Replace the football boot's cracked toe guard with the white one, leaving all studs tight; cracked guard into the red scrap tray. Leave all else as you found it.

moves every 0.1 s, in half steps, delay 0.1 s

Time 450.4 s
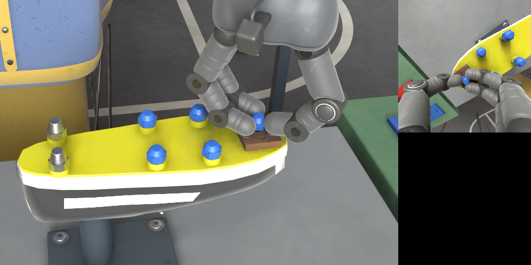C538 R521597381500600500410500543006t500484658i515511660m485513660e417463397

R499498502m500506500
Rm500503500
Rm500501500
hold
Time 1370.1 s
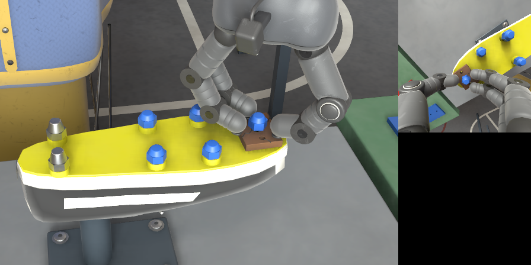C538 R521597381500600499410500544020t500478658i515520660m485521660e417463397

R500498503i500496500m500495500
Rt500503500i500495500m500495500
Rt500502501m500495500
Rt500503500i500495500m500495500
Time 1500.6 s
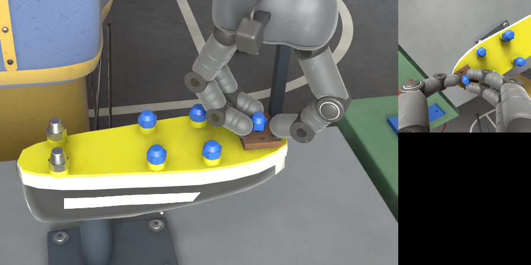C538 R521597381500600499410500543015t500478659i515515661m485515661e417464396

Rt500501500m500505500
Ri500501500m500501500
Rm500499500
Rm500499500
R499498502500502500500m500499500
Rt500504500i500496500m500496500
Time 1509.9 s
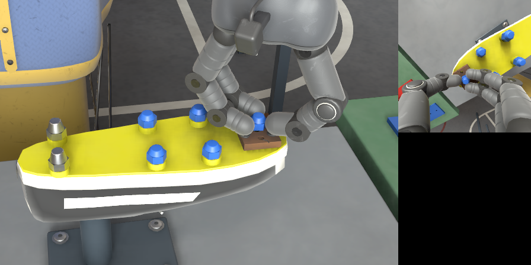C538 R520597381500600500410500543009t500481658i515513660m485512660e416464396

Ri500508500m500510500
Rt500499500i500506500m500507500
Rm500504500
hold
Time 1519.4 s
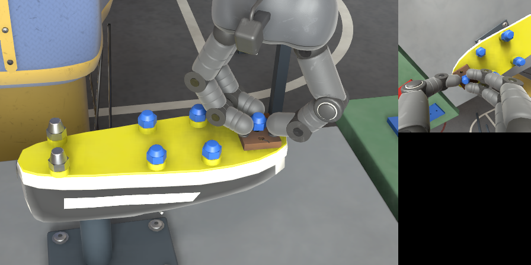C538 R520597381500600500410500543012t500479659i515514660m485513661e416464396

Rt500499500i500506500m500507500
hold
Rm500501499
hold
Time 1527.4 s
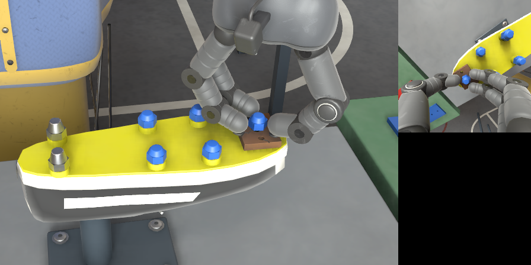C538 R521597381500600500410500545014t500481658i515517660m485518660e417464396

Rt500503500i500495500m500495500
Rt500503500i500495500m500495500
Rt500498500i500495500m500495500
Ri500501500m500495500
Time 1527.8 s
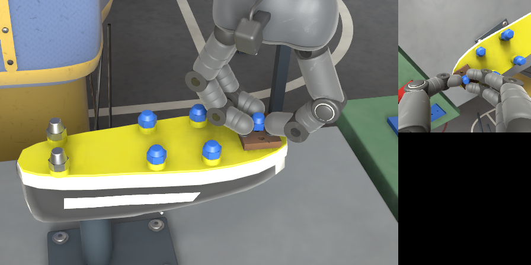C538 R521597381500600500410500544006t500483659i515511661m485511661e417464396

Rt500501499i500499499m500499499
R502498501500498500500t500504498i500498498m500498498
Rt500506498i500496498m500497497
R502498501500498500500t500503499i500498499m500498499
Rt500499500i500499500m500499500
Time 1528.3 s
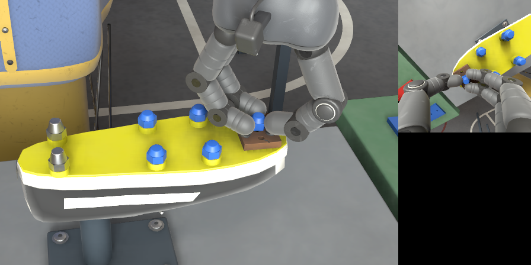C538 R521597381500600500410500544004t500485658i515511660m485511660e417464396

R499498502498498499500t500497500i500501500m500501500
Rt500496500i500503500m500502500
Rt500496500i500504500m500504500
Rt500495500i500505500m500505500
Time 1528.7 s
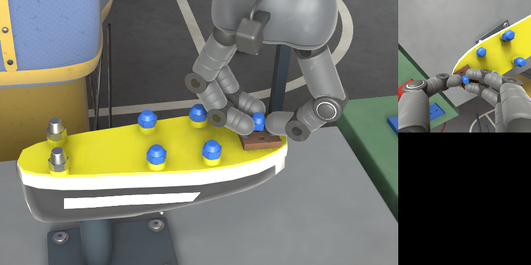C538 R521597381501600500409501542007t500483658i515512660m485512660e416463396

Ri500507500m500510500
Rm500508500
Rm500504500
hold
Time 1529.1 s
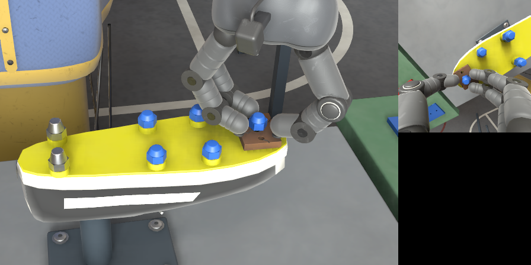C538 R521597381501600500409501542020t500478658i515519660m485521660e416463396

R500498503m500499500
hold
R500498503500504500500
R499498502500506500500t500505501i500496500m500496500
Ri500495500m500495500
R500498503500502500500i500495500m500495500
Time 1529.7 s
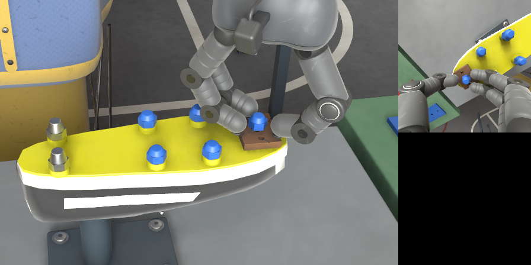C538 R521597381501600500411501545019t500478658i515520660m485520660e416464396

Rt500504500i500495500m500495500
Ri500495500m500495500
Rt500504500i500495500m500495500
Rt500501500i500495500m500494500
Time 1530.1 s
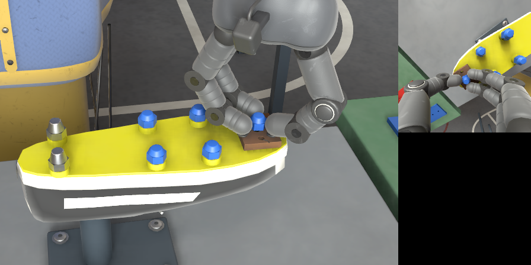C538 R521597381501600500411501545008t500484659i515514660m485514660e416464396

Rt500499499i500494499m500500499
R499498502500498500500t500501499i500499499m500499499
R500498503500496500500t500504498i500499498m500498498
R500498503499496502500t500505497i500498498m500496498
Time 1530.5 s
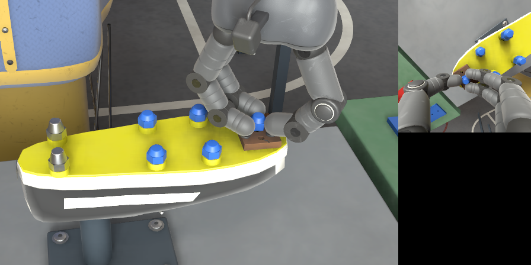C538 R521597381501600500410501544005t500484659i515511660m485512660e416464396

R500498503499496502500t500503499i500498499m500498499
R499496502500498500500t500500499i500499500m500499500
R499496502t500498500i500501500m500501500
Rt500497500i500502500m500503500
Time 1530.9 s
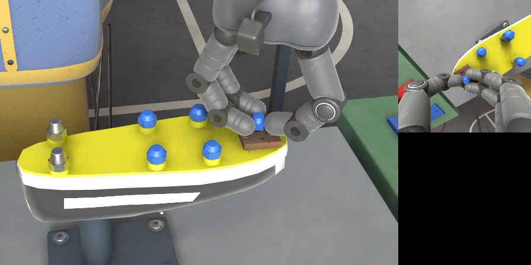C538 R521597381500600500410500543005t500484659i515512661m485511660e417463397

Rt500496500i500503500m500504500
Rt500495500i500505500m500505500
Ri500508500m500508500
Rm500506500
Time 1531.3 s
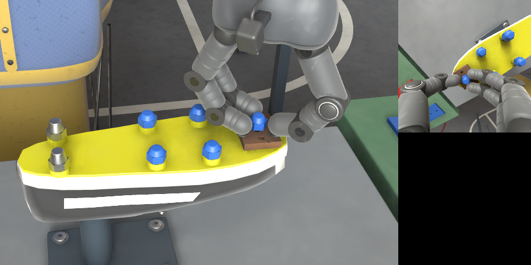C538 R521597381500600500410500543014t500479659i515516660m485516660e417463397

Ri500504500
Rm500501500
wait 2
R500498503500502500500
R500500503500504500500t500505500i500495500m500495500
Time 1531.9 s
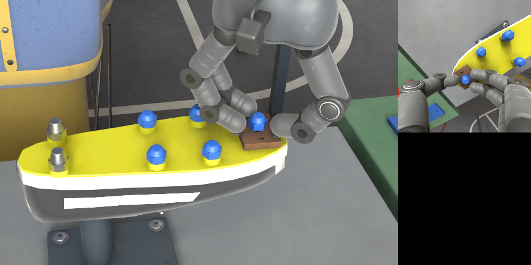C538 R521597381500600500410500543021t500478659i515521661m485521660e417463396

Ri500494500
R499498502t500505500m500495500
Rt500503500i500494500m500495500
Rt500503500i500494500m500495500
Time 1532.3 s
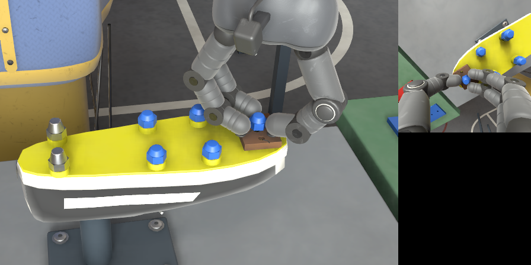C538 R521597381500600500410500544009t500483659i515515661m485515660e416464396

Rt500499500i500494500m500494500
Rt500498500i500494500m500494500
Ri500500499m500494499
Rt500503499i500499499m500499499
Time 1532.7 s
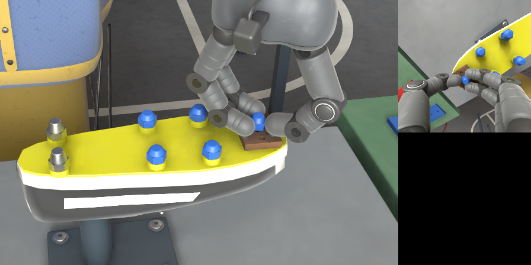C538 R520597381500600500410500544006t500482659i515510661m485511661e416464396

R502498501500498500500t500505498i500497497m500498497
Rt500506497i500496497m500497497
R502498501500498500500t500503498i500497498m500497498
R500498503500498500500t500499500i500499500m500499500
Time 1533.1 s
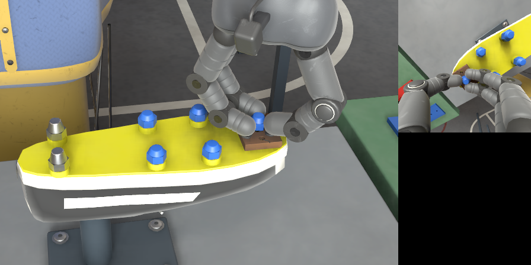C538 R521597381500600500410500543004t500485658i515510660m485511660e416464396

Rt500498501i500501501m500501501
Rt500497501i500503501m500502501
Rt500496500i500504500m500504500
Rt500495500i500505500m500505500
Rt500495500i500510500m500510500
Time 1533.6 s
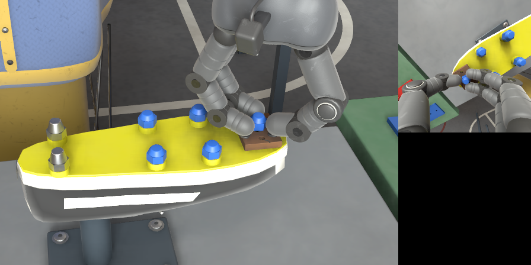C538 R521597381500600500410500543009t500481659i515512661m485513661e416464396

Rt500498500m500510499
Ri500505500m500508499
Rm500502499
Rm500498500
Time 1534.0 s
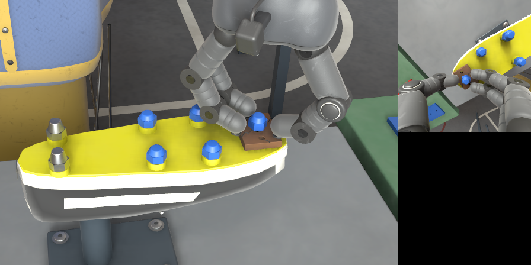C538 R521597381500600500410500543022t500478659i515521661m485523660e417464396

Ri500499499
R499498502500502500500
R499498502500504500500t500504500i500495500m500496500
Rm500495500
Rt500504500i500495500m500495500
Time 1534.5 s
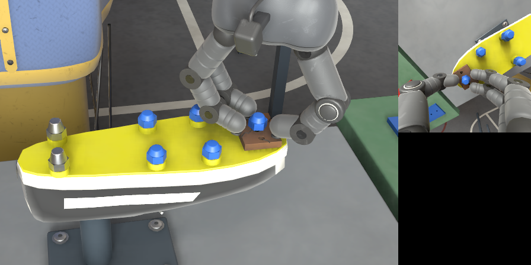C538 R520597381500600500410500544019t500478659i515520660m485521660e416464396

Rt500503500i500495500m500495500
Rt500503500i500495500m500495500
Rt500503500i500495500m500495500
Rt500504500i500495500m500495500
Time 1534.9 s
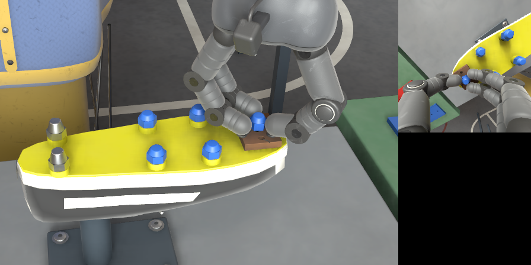C538 R520597381500600500410500544009t500483659i515513660m485514660e416464396

Rt500499500i500495500m500495500
Ri500500499m500495500
R502498501500498500500t500502499i500499499m500499499
R502498501t500505498i500498498m500499498
R502498501500498500500t500504498
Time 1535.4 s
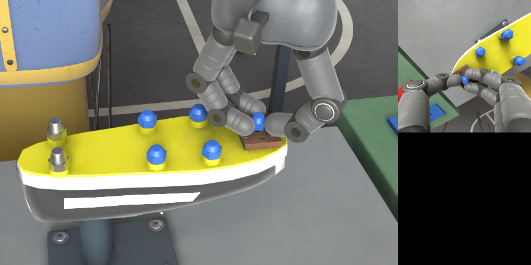C538 R520597381500600500410500544005t500484659i515511660m485511661e416464396

Rt500500499i500499500m500499500
R499498502t500497500i500501500m500500501
Rt500496501i500502500m500501501
Rt500495501i500504500m500503500
Rt500495500i500505500m500504500
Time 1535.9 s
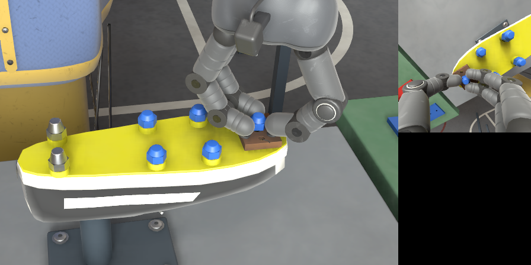C538 R521597381500600500410500543008t500482659i515512660m485512661e416464396

Rt500495500i500509500m500510500
Rt500498500i500507500m500510499
Ri500504500m500509499
Rt500501500m500503500
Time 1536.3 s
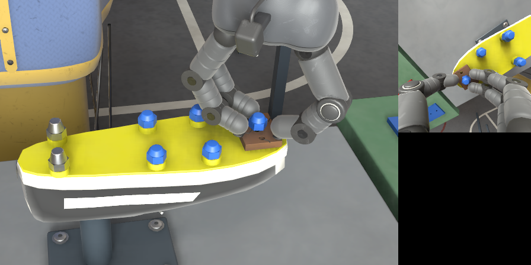C538 R521597380500600500410500543021t500477659i515519660m485520661e416464396

Rm500499500
Rm500497500
hold
R500498503498502499500t500504500i500495500m500496500
Rt500505500m500495500
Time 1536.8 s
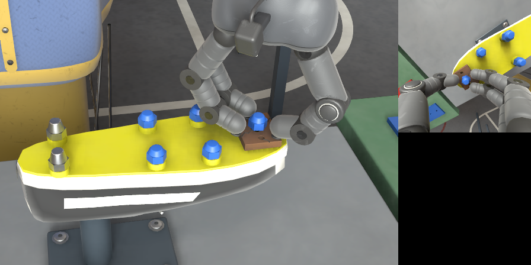C538 R521597381500600500410500544019t500479659i515520660m485521660e416464396

R500498503500502500500i500494500m500495500
Rt500504500i500494500m500495500
Rt500503500i500494500m500495500
Rt500504500i500494500m500495500
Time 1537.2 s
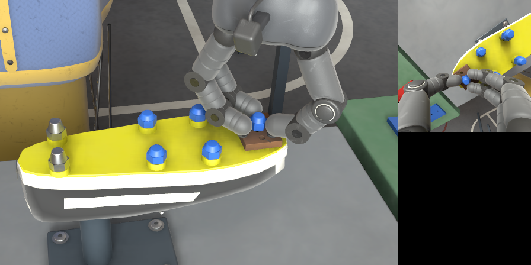C538 R521597381500600500410500544009t500483659i515513661m485515660e416464396

Rt500499500i500499500m500495500
Rm500495500
Rt500499499i500501499m500494499
R500498503500498500500t500503499i500497499m500499499
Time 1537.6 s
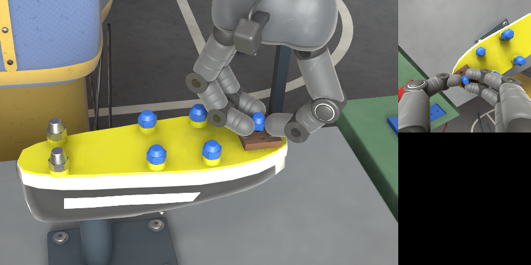C538 R521597381500600500410500544006t500483659i515511661m485511661e416464396

Rt500505498i500496498m500498498
R500498500499498502500
Rt500501499i500499499m500499499
Rt500498500i500502500m500500501
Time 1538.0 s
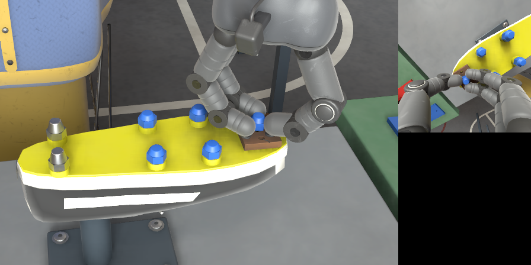C538 R521597381500600500410500543004t500485659i515511660m485511660e417464396

Rt500496500i500503500m500502500
Rt500495500i500504500m500503500
R500498503t500495500i500505500m500504500
Rt500495500i500508500m500510500
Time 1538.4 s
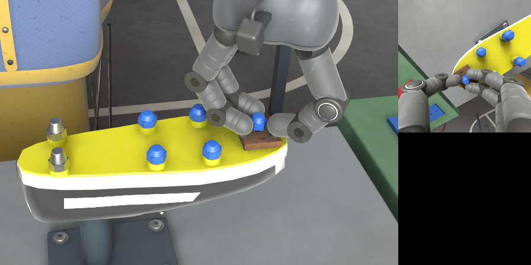C538 R521597381500600500410500543011t500480659i515514660m485513661e417464397

Rt500498500i500506500m500510500
Rm500506500
Rm500501500
hold
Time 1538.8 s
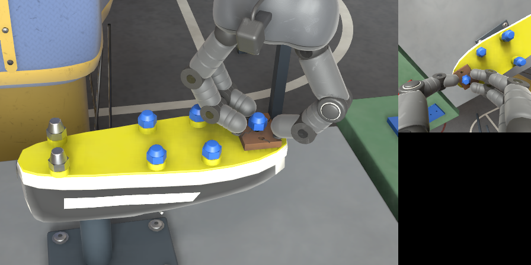C538 R521597381500600500410500543021t500477659i515521660m485521661e417464397

hold
R499498502
R499498502500502500500t500504500i500496500m500496500
R499498502500504500500t500506500i500495500m500494500
Ri500495500
Rt500504500i500495500m500494500
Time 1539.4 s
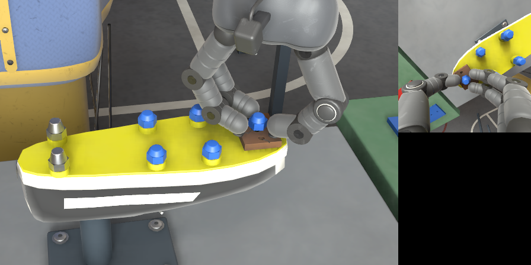C538 R520597381500600500411500545013t500482659i515517660m485517661e417464396

Rt500503500i500495500m500494500
Rt500503500i500495500m500494500
Rt500498500i500495500m500494500
Ri500494499m500494499
